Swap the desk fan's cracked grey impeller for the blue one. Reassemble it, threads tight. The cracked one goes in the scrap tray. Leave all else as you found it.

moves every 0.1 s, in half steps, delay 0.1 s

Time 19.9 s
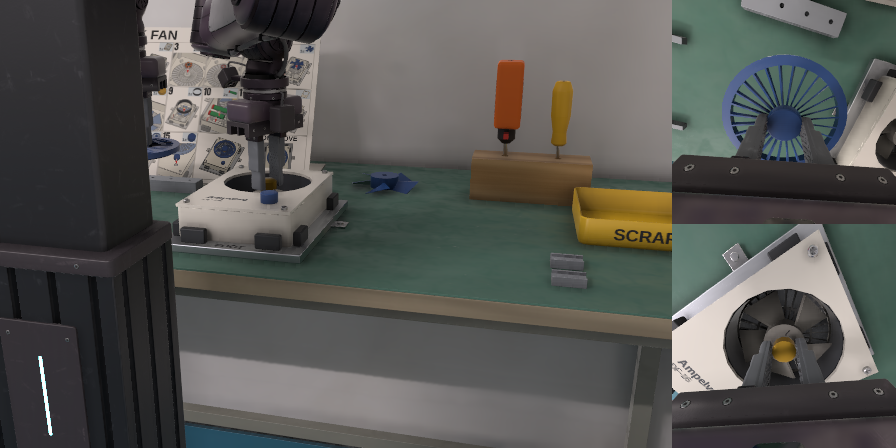C518 R473569513500600500565500576026e486498435 L420556526500600500600500493037e381495445

R502498498500454500500
R502498498500412500500
R502498500500394500500
R502498500500392500500
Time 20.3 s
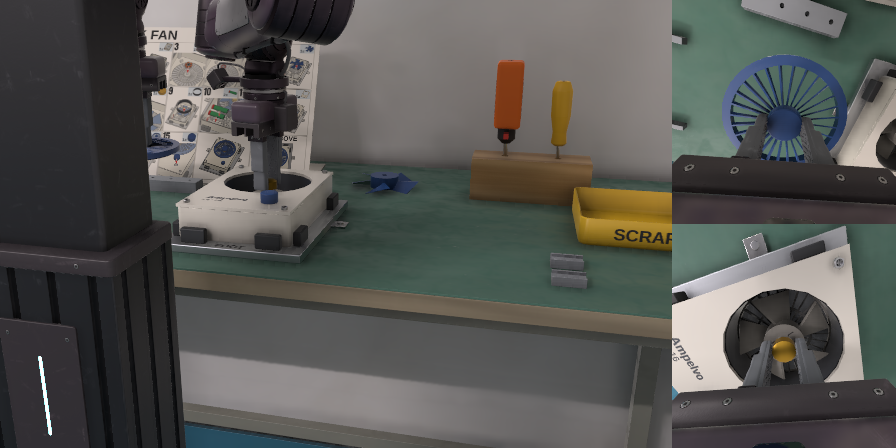C518 R473569513500600500535500594025e491499434 L420556527500600500600500493037e381495445

R502498500500390500500
R502498500500390500500
R500498500500392500500
R500498500500390500500
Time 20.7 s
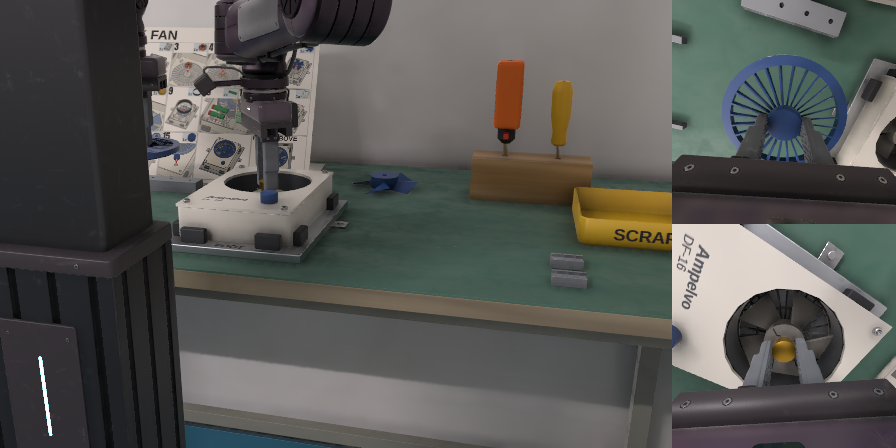C518 R473569513500600500454500589025e499499431 L420555526500600500600500493037e381495445

R500498500500390500500
R500498500500390500500
R500498500500390500500
R500498500500392500500
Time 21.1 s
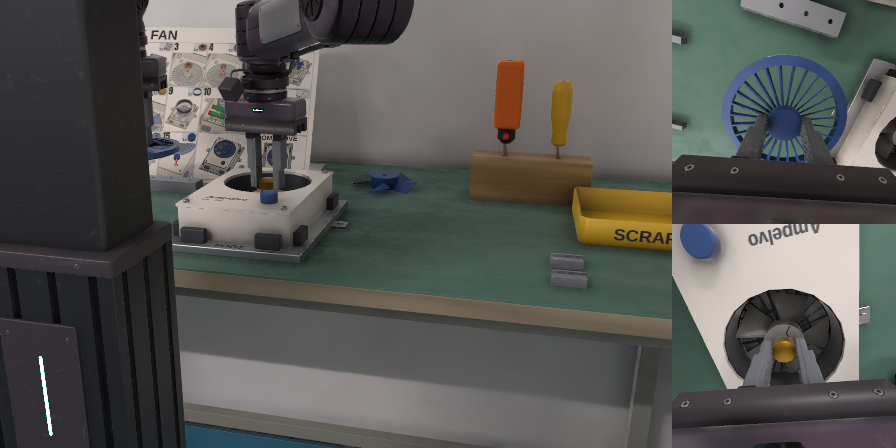C518 R473569513500600500403500526025e504499430 L420555526500600500600500493037e381495445

R500498500500392500500
R500498500500390500500
R500498500500390500500
R500498500500390500500
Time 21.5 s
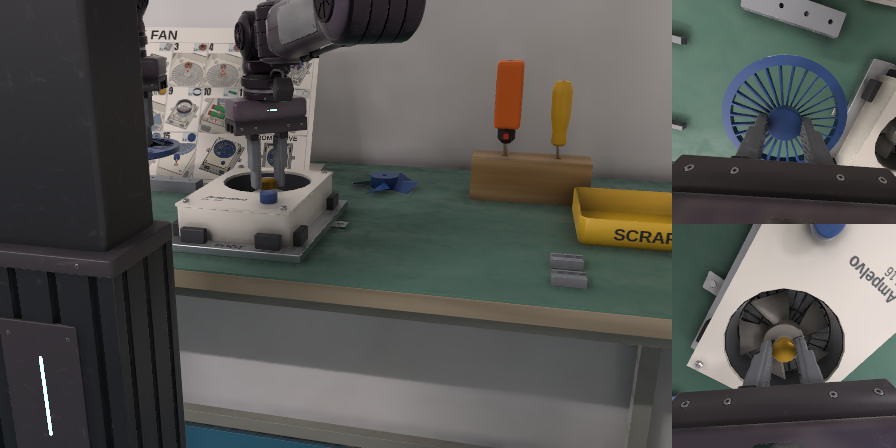C518 R473569513500600500416500446025e507499430 L420556526500600500600500493037e381495445

R500498500500392500500
R500500500500392500500
R500500500500392500500
R498500498500392500500
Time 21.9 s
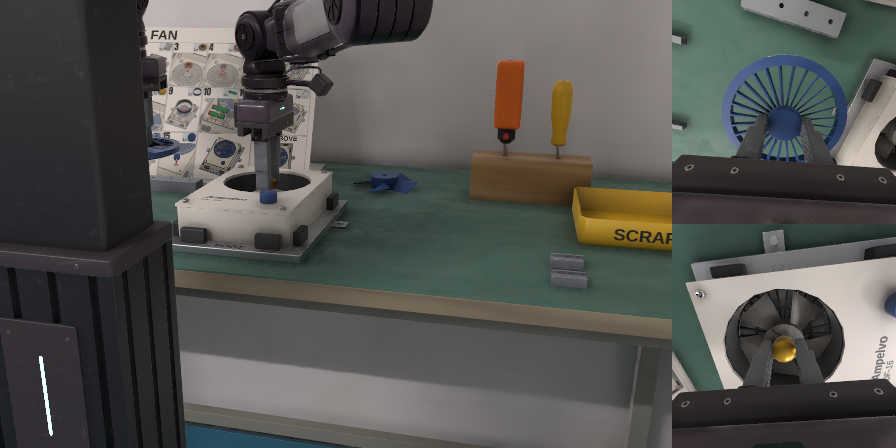C518 R473569513500600500473500404025e509499434 L420555526500600500600500493037e381495445

R498498498500392500500
R500498498500390500500e521498544
R500498498500390500500
R500498498500392500500
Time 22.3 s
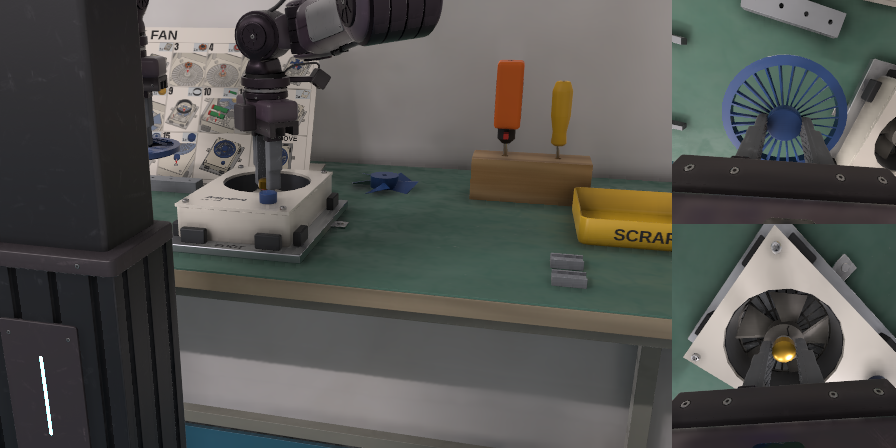C518 R473569513500600500562500421025e512499441 L420556527500600500600500493037e380495445

R500498498500392500500
R500498500500392500500e536484551
R500498500500392500500
R500498498500400500511
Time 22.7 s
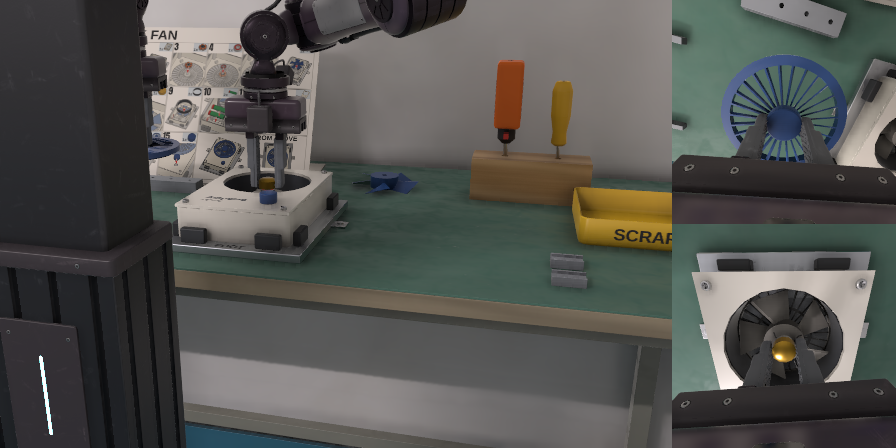C518 R473568513500600500600500493025e520496452 L420555526500600500600500493037e380495445

R502498498500440500500
R500500498500480500500
hold
R500498498
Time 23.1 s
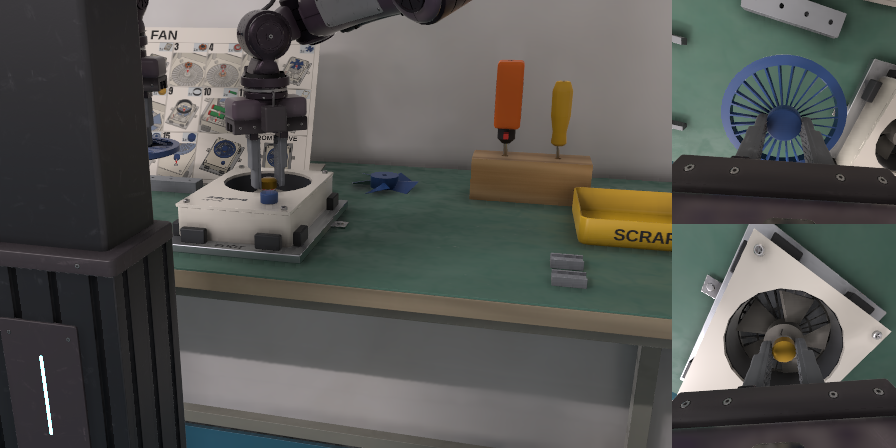C518 R473569513500600500591500541031e526493458 L420556527500600500600500493037e380495445

hold
hold
hold
R498500498500546500500e480512479
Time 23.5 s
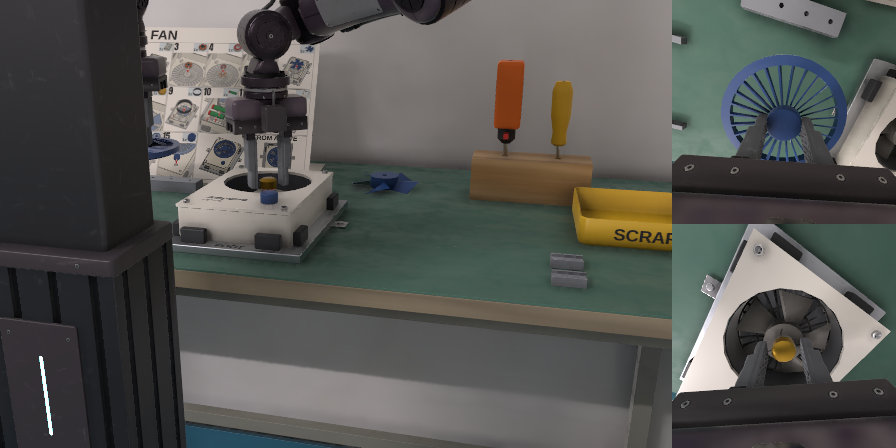C518 R473568513500600499591500541036e526493458 L420556526500600500600500493037e380495445

R498500498500592500500
R500500496500608500500e458522451
R500498498502608498500
R500498498500608498500
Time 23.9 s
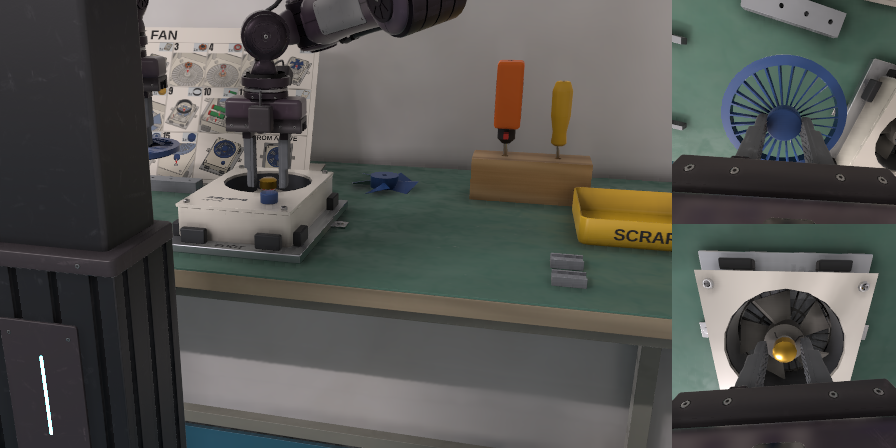C518 R473569513500600499597500476036e519497451 L420556526500600500600500493037e380495445

R500498500500608500500
R500500500502608500500
R502500498502606498500
R500498498500606500500
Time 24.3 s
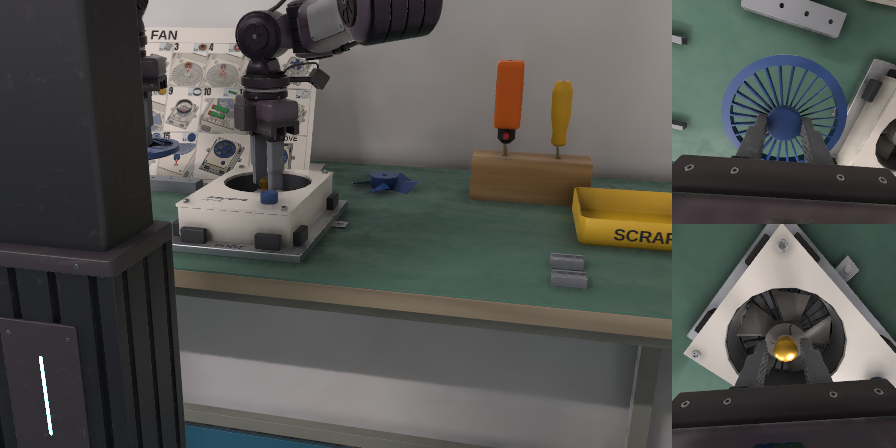C518 R473569513499600499556500417036e512499441 L420556526500600500600500493037e380495445

R500498498500608500500
R500498498500608498500
R500500498502606498500
R500500500502606500500
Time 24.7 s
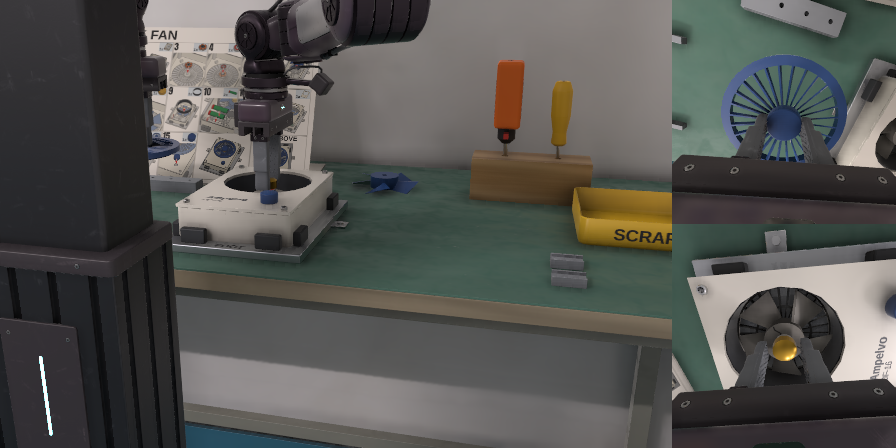C518 R473568513500600499466499406036e508499434 L420555526500600500600500493037e380495445

R500500498500606500500
R500498498500608500500
R500498498502608498500
R500498498502608498500
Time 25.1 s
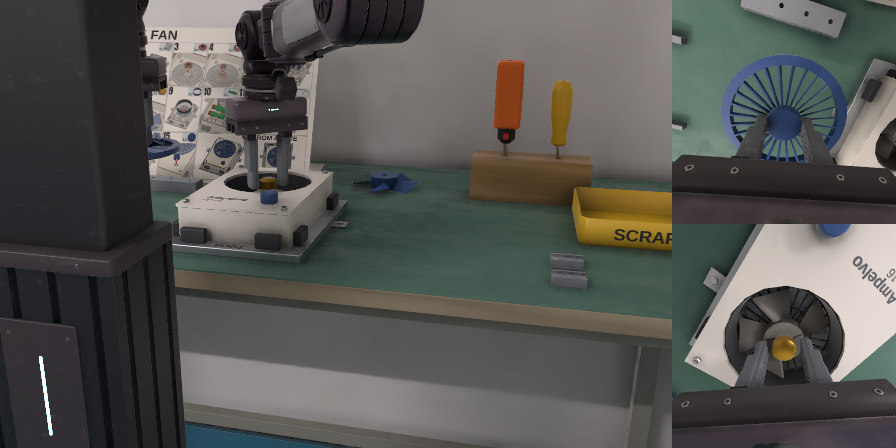C518 R473569513499600499412499452036e506499431 L420556526500600500600500493037e380495445

R500498500500606500500
R500500500500606500500
R500500498500608500500
R500498498500608500500
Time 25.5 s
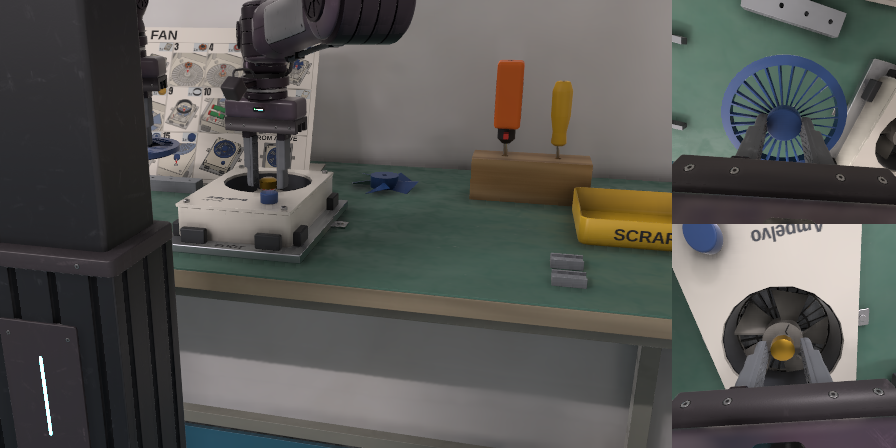C518 R473569513500600500409500542036e504499430 L420556526500600500600500493037e380495445

R500498498500606500500
R502500498500606498500
R500500498500608498500
R500498500502608498500
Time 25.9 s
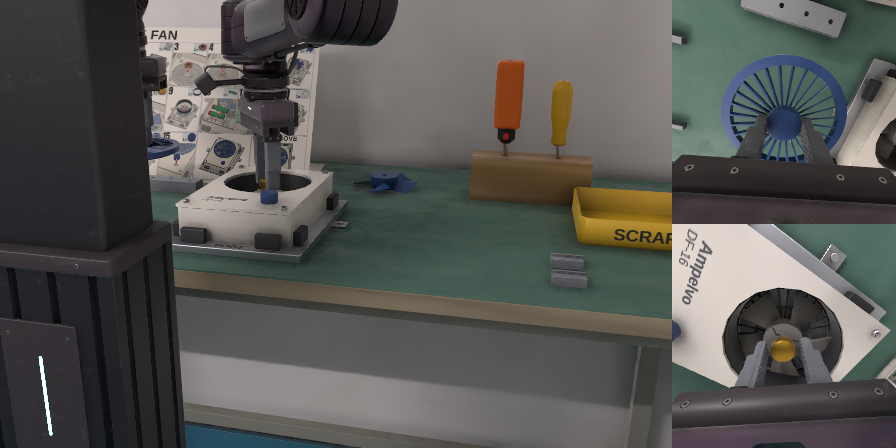C518 R473569513500600499470501595036e500499431 L420555526500600500600500493037e380495445

R502498498500608500500
R502500498500606500500
R500500498500600498500
R500498498500560498500
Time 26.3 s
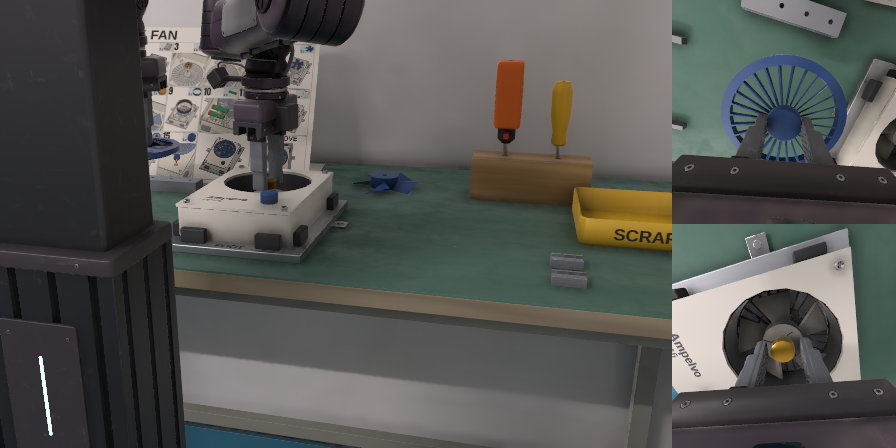C518 R473569513500600500550500587036e492499434 L420556526500600500600500493037e380495445

R500498498500520500500
R502500498
R502500498500498500463
hold
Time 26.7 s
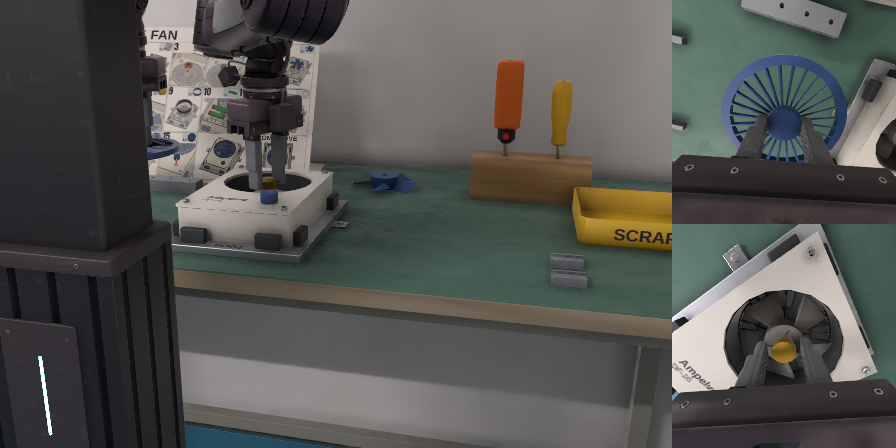C518 R473568513500600500565500576036e489498435 L420556527500600500600500493037e380495445

hold
hold
hold
hold
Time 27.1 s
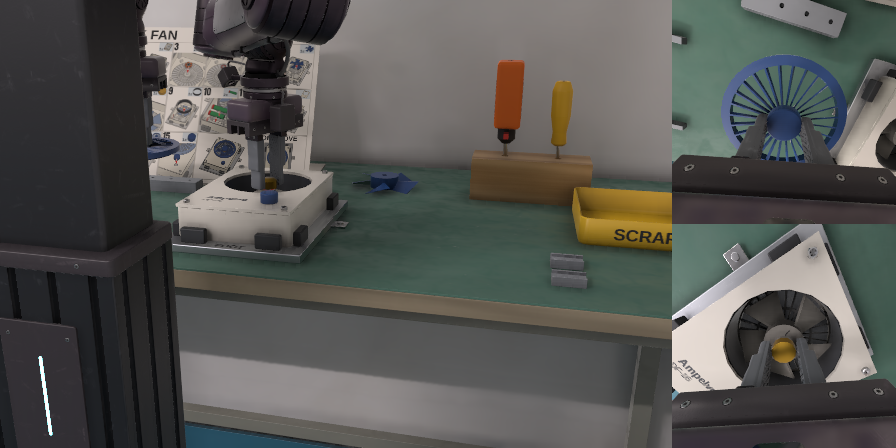C518 R473569513500600499564500577026e489498435 L420556526500600500600500493037e380495445

R502498498500492500500
R502498498500454500500
R502498498502414500500
R502498498502394500500
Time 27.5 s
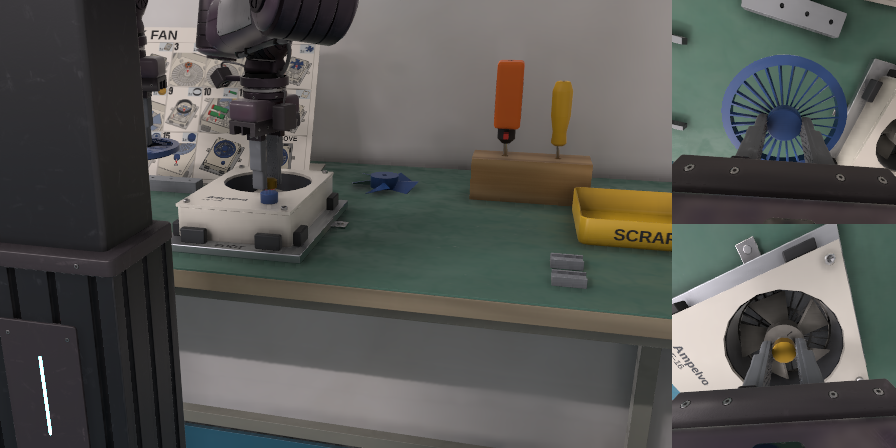C518 R473568513500600499544500590025e491499435 L420556527500600500600500493037e380495445

R502498498500390500500
R502498500500392500500
R502498500502392500500
R502498500502390500500
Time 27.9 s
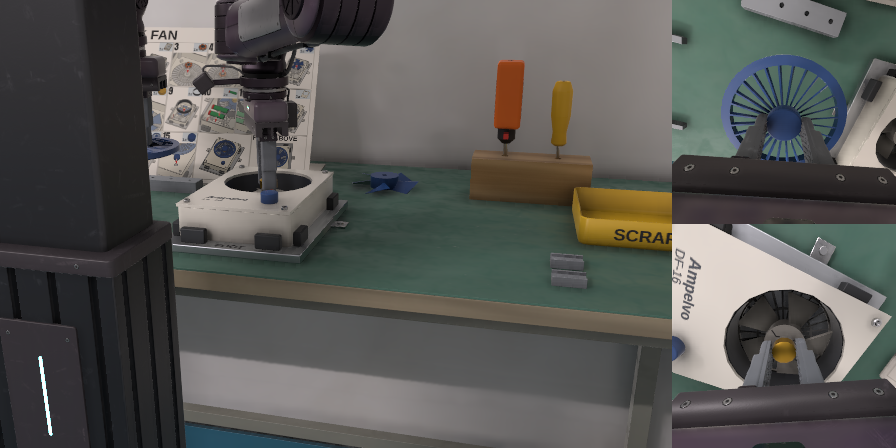C518 R473568513500600500464500593025e499499432 L420555526500600500600500493037e380495445

R502498500500390500500
R502498502500390500500
R500498502500390502500
R500498502500390502500
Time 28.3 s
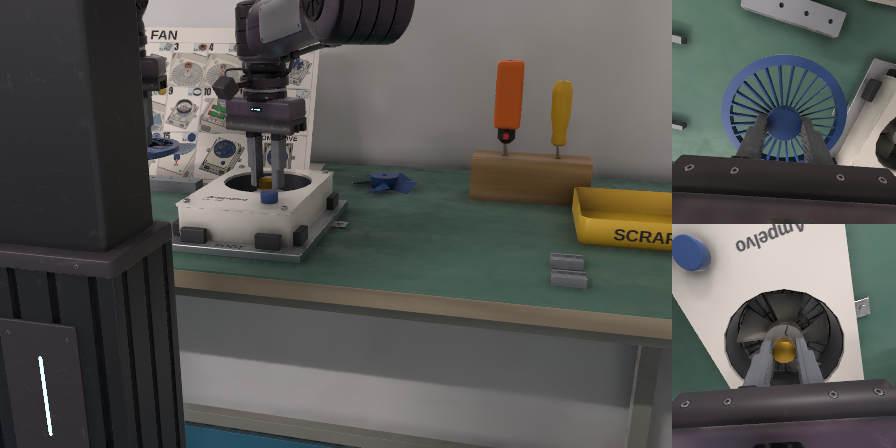C518 R473568513500600500407500536025e504499430 L420555526500600500600500493037e381495445

R500498502500390502500
R500498502500390502500
R498498502502390502500
R498498502500390502500
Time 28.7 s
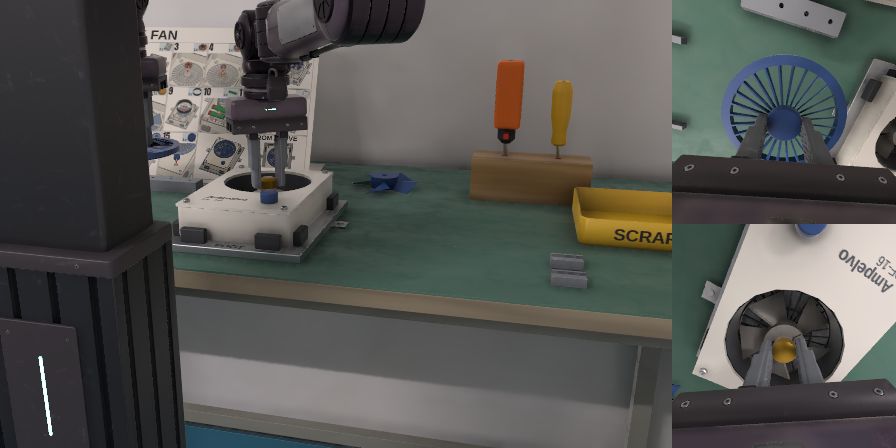C518 R473568513500600499406500465025e506499430 L420555526500600500600500493037e381495445

R498498502500390502500
R498498500500392502500
R498498500500392502500
R498498500500390502500
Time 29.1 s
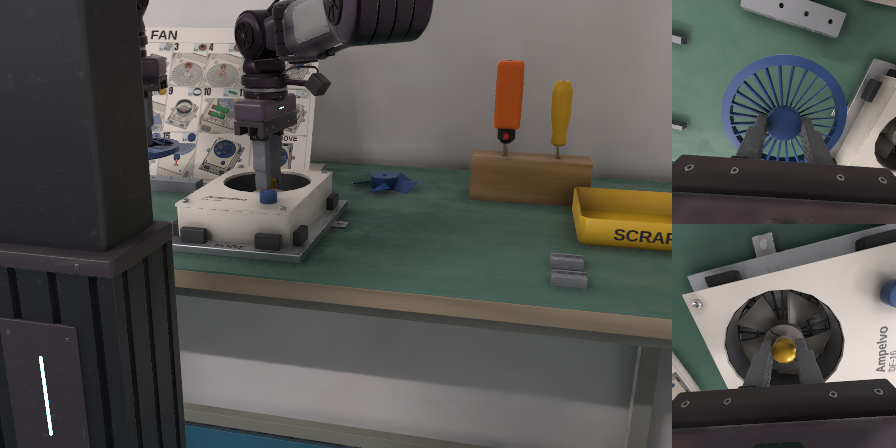C518 R473568513500600500473500404025e508499433 L420556526500600500600500493037e381495445

R498498498500390502500
R498498498500390500500
R498498498500392500500
R498498498500392500500
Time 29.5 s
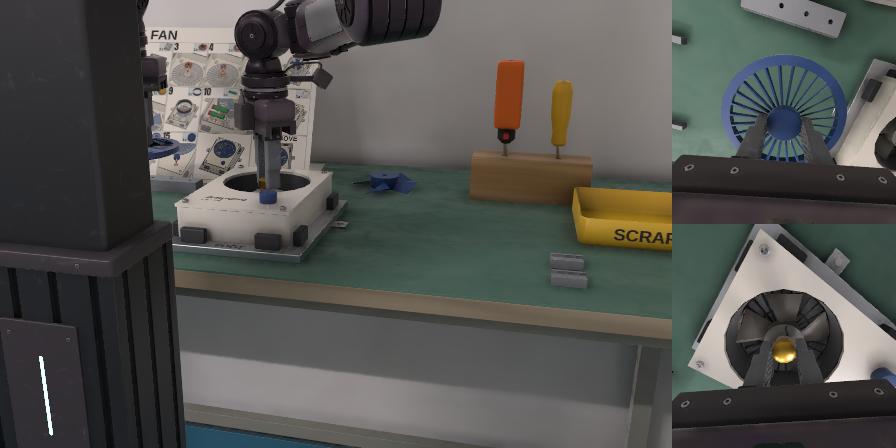C518 R473568513500600500554500416025e511499439 L420556527500600500600500493037e380495445

R498498498500392500500
R500498498500392500500
R500498498500392500500
R500498498500392500500
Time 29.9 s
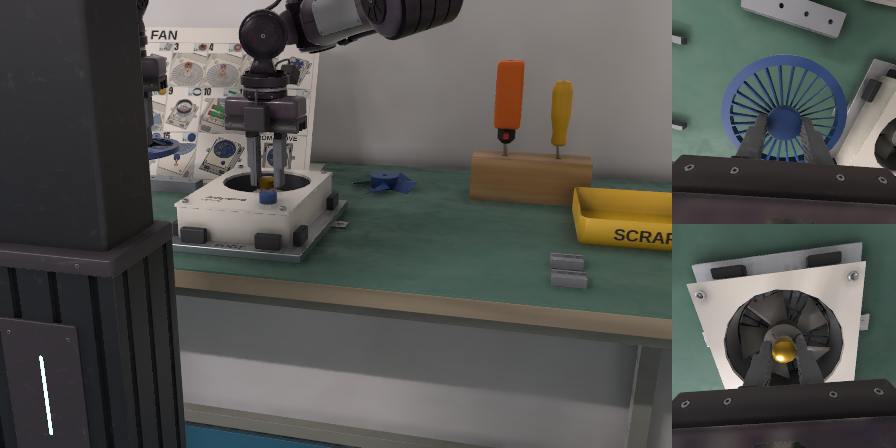C518 R473568513500600500599500483025e518497449 L420556527500600500600500493037e380495445

R502498498500400500512e534480546
R502498498500440500500
R502498498500480500500
R500498498
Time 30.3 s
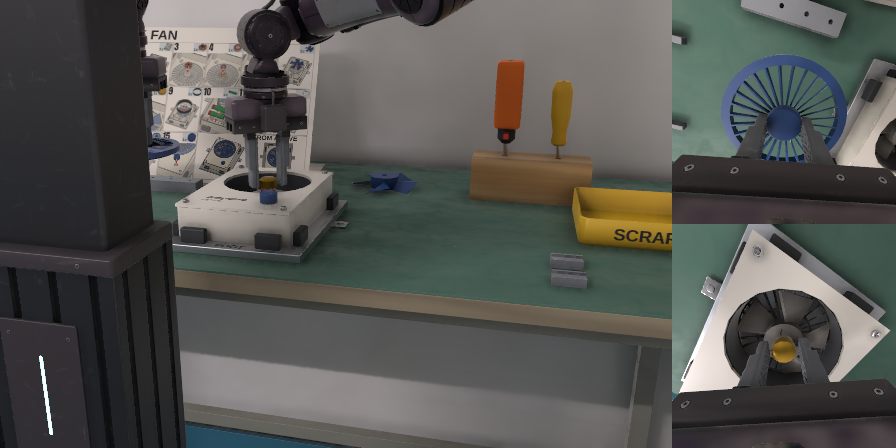C518 R473568513500600500592500539032e525494458 L420556527500600500600500493037e380495445

hold
hold
hold
R500500498500546500500
R500500498500592500500e463518463
